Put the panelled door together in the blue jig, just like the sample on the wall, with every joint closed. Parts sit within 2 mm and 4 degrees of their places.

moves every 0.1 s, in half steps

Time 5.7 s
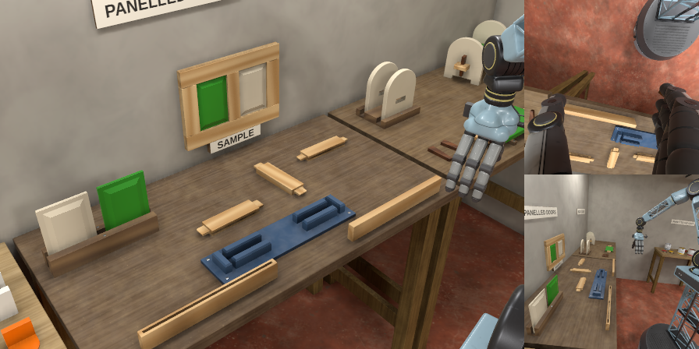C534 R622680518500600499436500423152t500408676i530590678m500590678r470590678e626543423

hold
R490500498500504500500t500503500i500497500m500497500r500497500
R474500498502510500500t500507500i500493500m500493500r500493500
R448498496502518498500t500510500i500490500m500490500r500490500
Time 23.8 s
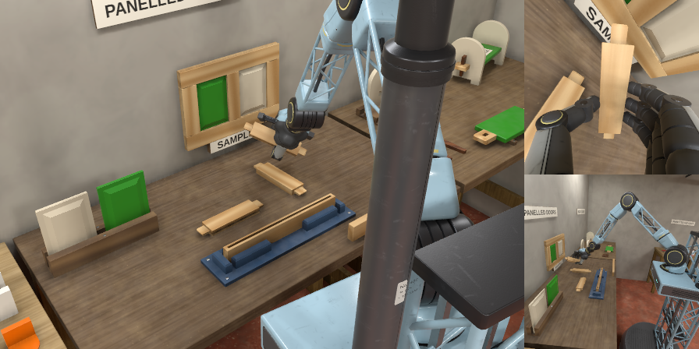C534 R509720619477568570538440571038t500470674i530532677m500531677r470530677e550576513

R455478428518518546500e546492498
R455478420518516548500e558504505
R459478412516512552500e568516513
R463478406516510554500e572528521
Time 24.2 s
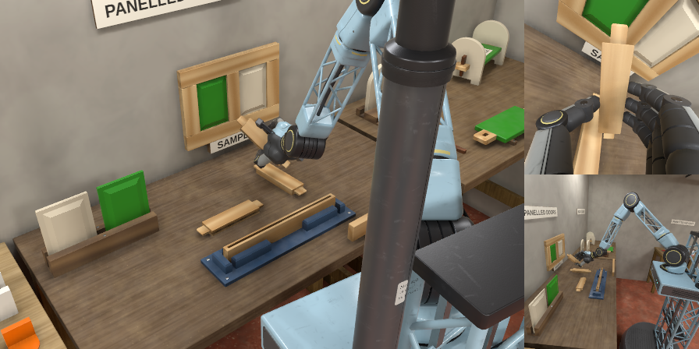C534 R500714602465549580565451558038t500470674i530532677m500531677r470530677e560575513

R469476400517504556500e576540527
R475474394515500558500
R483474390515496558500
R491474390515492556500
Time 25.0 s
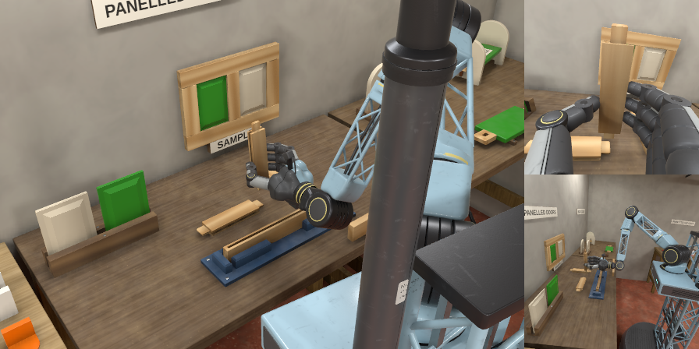C534 R496702561442504581581495558038t500470674i530532677m500531677r470530677e587596523

R502496476504494512500
hold
hold
hold
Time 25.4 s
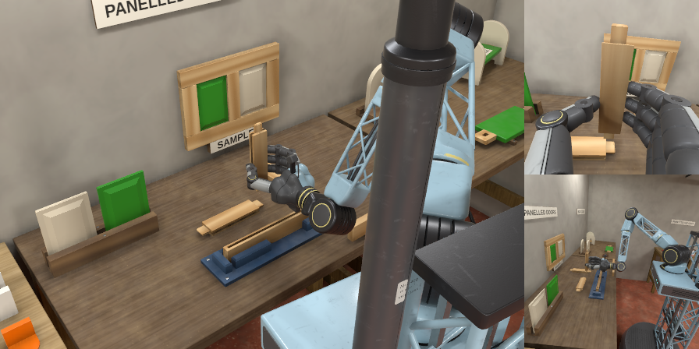C534 R496702559441501580580497559038t500470674i530532677m500531677r470530677e590600524

hold
hold
B496500500
B484500500
B468500500
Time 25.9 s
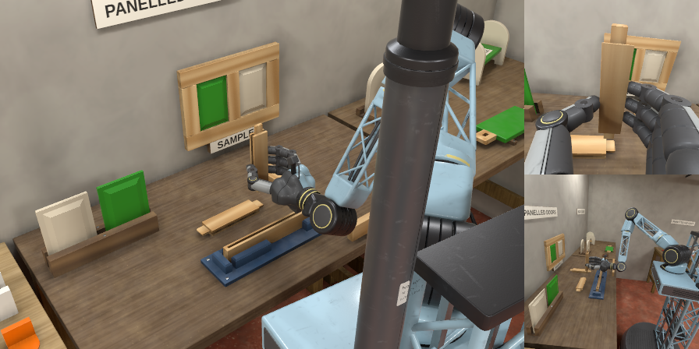C534 R497702557440501580580497560038t500470674i530532677m500531677r470530677e591600522

B454500499
B447500499
B448500499
B455500499
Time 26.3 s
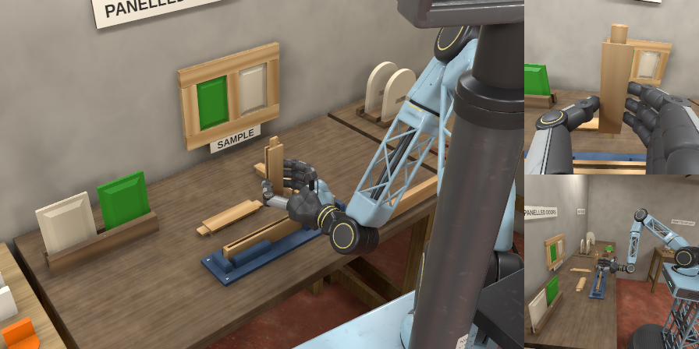C534 R507702539440500580580497560038t500470674i530532677m500531677r470530677e601600504

B468500499
B484500500
hold
hold
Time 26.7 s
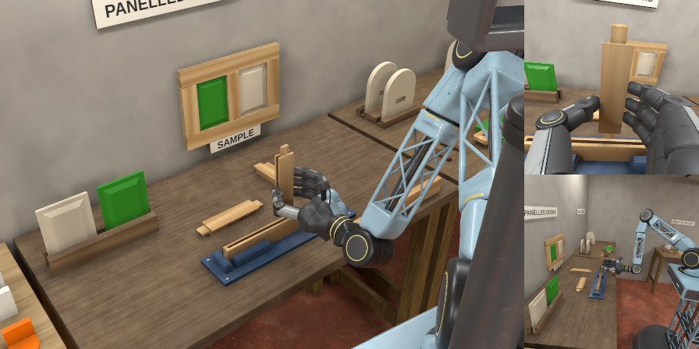C534 R512702532441501580580497559038t500470674i530532677m500531677r470530677e605600496

hold
hold
hold
hold
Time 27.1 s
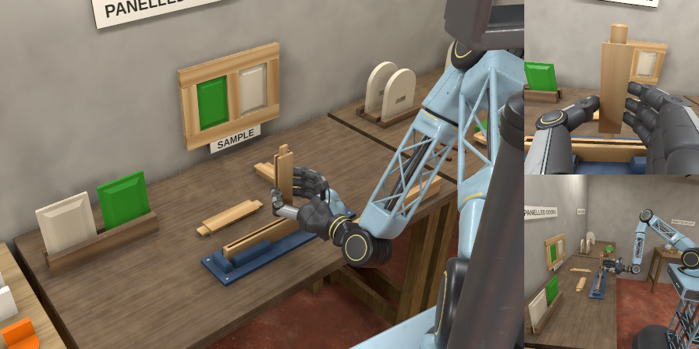C534 R512702532441501580580497559038t500470674i530532677m500531677r470530677e605600497

hold
R500506498
R498512498500498502500
R498518498
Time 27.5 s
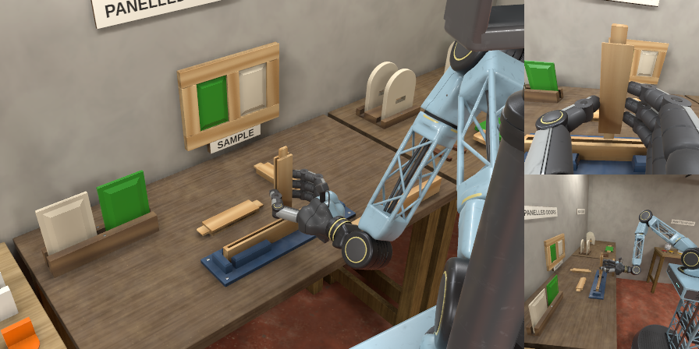C534 R511704531440500580580498560038t500470674i530532677m500531677r470530677e605601497

R498522498
R498524496
R498526498
R500524500
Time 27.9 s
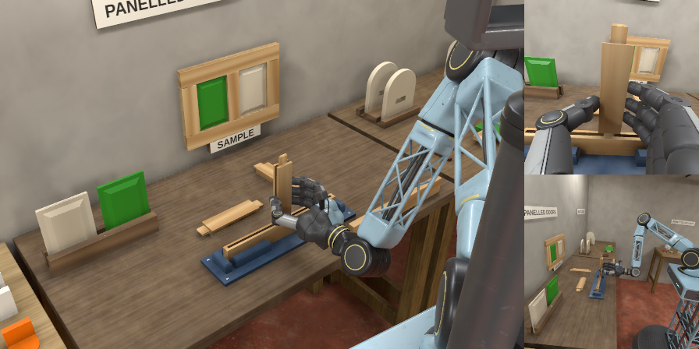C534 R511709531440500580580498560038t500470674i530532677m500531677r470530677e605607500

R500522500
R500518500
R500512500
R500506500
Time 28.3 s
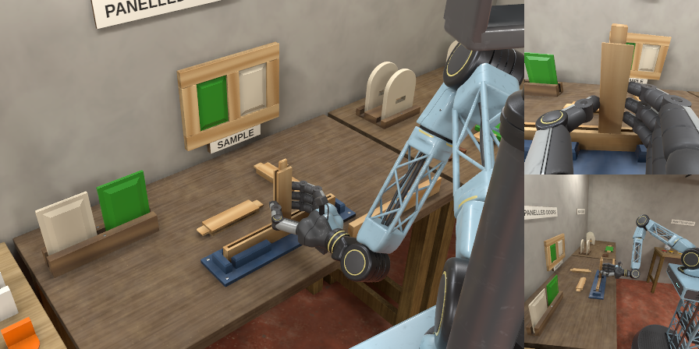C534 R511712531440500580580498560038t500470674i530532677m500531677r470530677e605611501

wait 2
R500500498t500510497i500494499m500494499r500494499
Rt500499500i500499500m500499500r500499500
Ri500501500m500501500r500501500
R500500500
Rt500500499i500501500m500501500r500501500
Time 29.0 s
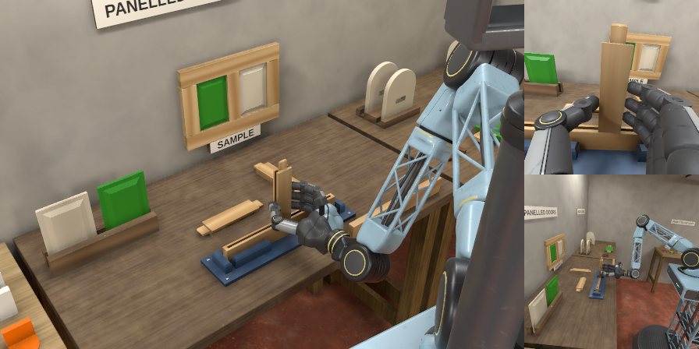C534 R511712531440500580580498560042t500467675i530534678m500533678r470532678e604611501

Rt500499500i500501500m500501500r500501500
Rt500497500i500504500m500504500r500504500
R502500498t500499500i500502500m500502500r500502500
R508500492t500495500i500505500m500505500r500505500
R518500484t500491501i500507500m500507500r500508500
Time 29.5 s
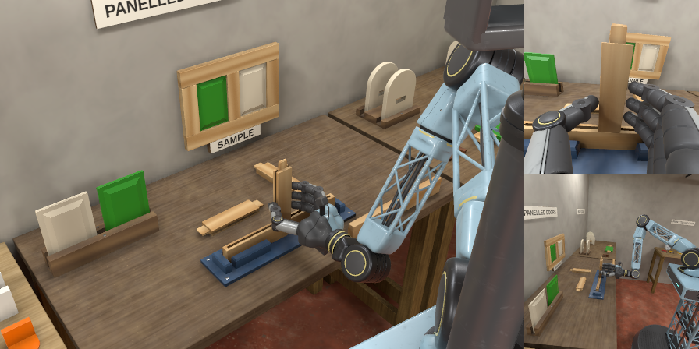C534 R512712530440500580580498560047t500465675i530537678m500536678r470535678e605611501

R540502488496500498500t500491501
R560504501492500494500t500493501i500503500
R578504529488500488500i500501500
R586508555482500484500
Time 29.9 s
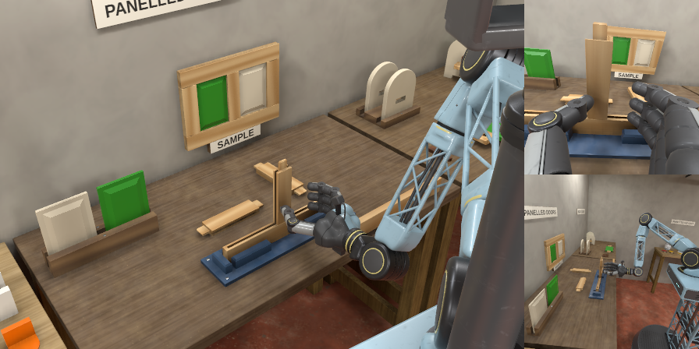C534 R523713531440507580580497560062t500457676i530542678m500542678r470542678e612604497

R585508575478502480500
R577512585474502478500
R559512593472502476500
R545514600470502474500
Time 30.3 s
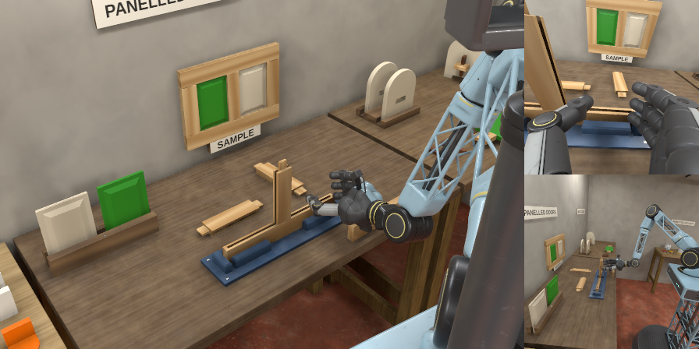C534 R539717548443529577580496561063t500456676i530542678m500542678r470542678e614587487

R525512600468502474500
R507512598468502474500
R487512592470500474500
R473514584470500474500
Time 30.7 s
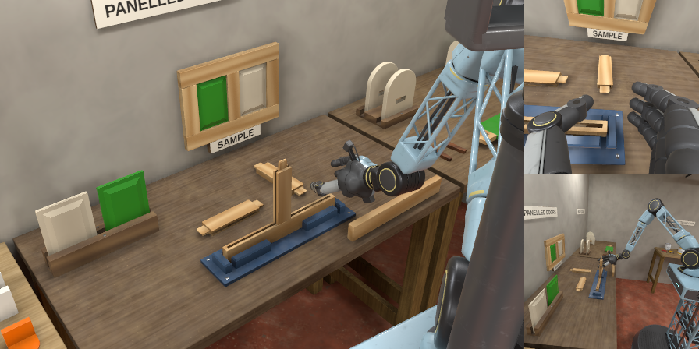C534 R542720567449551569579495561063t500456676i530542678m500542678r470542678e606578483

R463512576472500476500
R457510570474502476500
R455510562474502478500
R451510556476500480500
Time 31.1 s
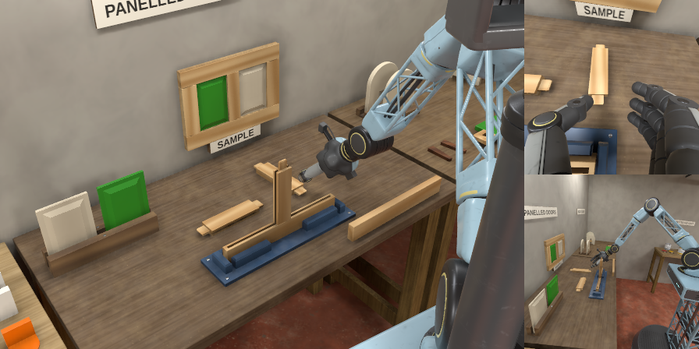C534 R534723582459571557578494562063t500456676i530542678m500542678r470542678e595579487

R452508550476500480500
R452508544478500482500
R452506540480500482500
R456506536480500482500e458540528
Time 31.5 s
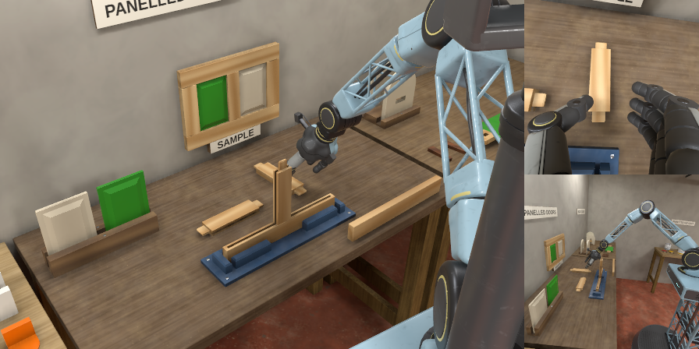C534 R523726593471586542577495564063t500456676i530542678m500542678r470542678e586585492

R456504532480500484500e460544528
R460506528480500484500
R462504524482498486500
R464502520482498486500
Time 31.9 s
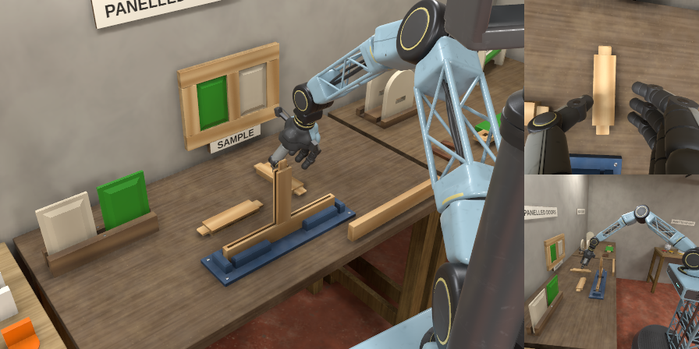C534 R515727599480594529576496565063t500456676i530542678m500542678r470542678e578595498

R470502516482500486500
R472500514482500486500
R478498510482500486500
R484498506480500486500
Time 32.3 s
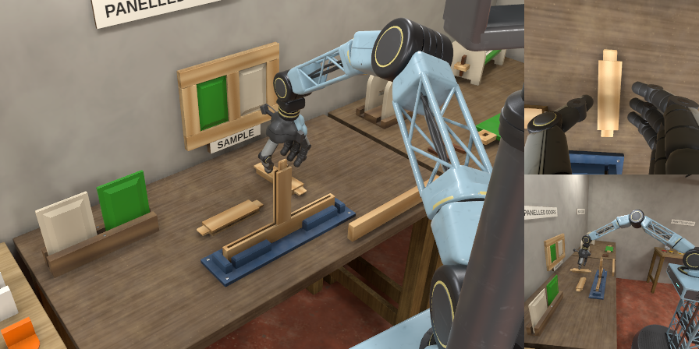C534 R510727602490598516576497565063t500456676i530542678m500542678r470542678e568605502

R490498500480500486500
R492498498482498486500
R496498498486498488500
R498498498490500492500
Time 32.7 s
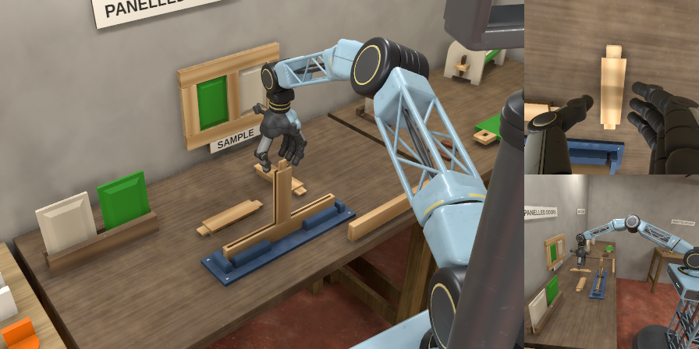C534 R509726602499600503575499566063t500456676i530542678m500542678r470542678e560614504

hold
hold
hold
hold
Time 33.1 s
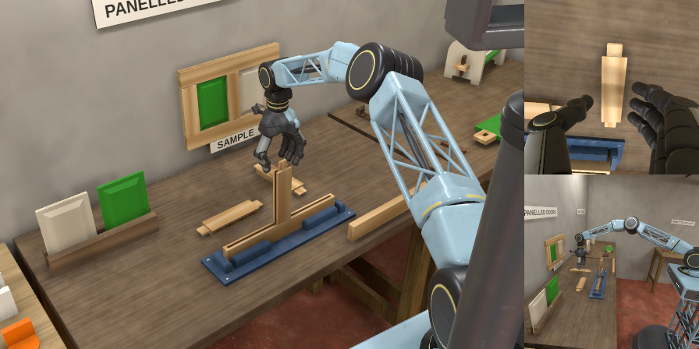C534 R508726602501600501575499566063t500456676i530542678m500542678r470542678e558616505

R502508498
R502516498
R504530498
R506540498500500498500
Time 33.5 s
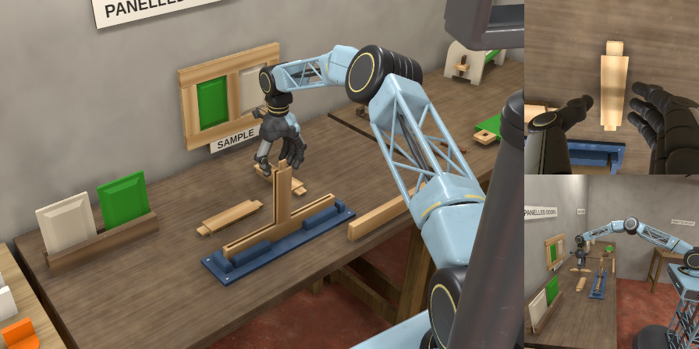C534 R509731601501600500575499566063t500456676i530542678m500542678r470542678e558617505

R506544498
R502538500t500502500i500499500m500499500r500499500
R500526500t500505500i500495500m500495500r500495500e504518504
R498514500t500508500i500492500m500492500r500492500
